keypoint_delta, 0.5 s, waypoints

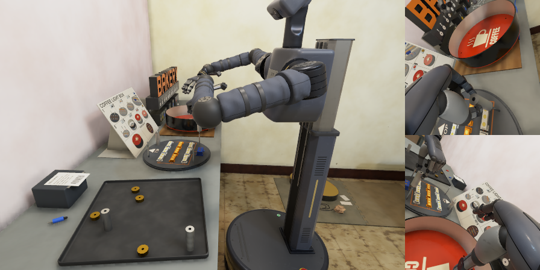R -56 295 1384, -25 90 -36, -51 -44 -74, 96, tips 15 -12 123, 21 106 124, 4 106 125, -13 107 122, -28 104 102. L -17 351 1085, 2 100 3, 43 2 -90, 8, tips 15 -30 124, 15 -62 126, 7 -44 66, -10 -42 58, -22 -41 53. Base. Camera 504, 0 37 93, 100 0 0

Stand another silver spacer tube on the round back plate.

R500500500t500500500i500500500m500500500r500500500l500500500 L499542500498500508504500494t501496499i500505499m500500500r500500499l500500500 B500500500
